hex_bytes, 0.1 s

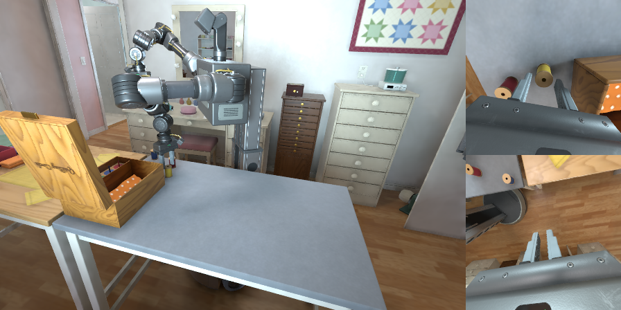R -516 258 1366, 0 100 -1, -98 0 20, 15. L -299 524 996, 1 100 0, -55 0 -84, 47. Base. Camera 590, 1 42 91, 100 -3 0

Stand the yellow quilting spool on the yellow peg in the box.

800800800800800800DD27FE80483F800800800936800800800
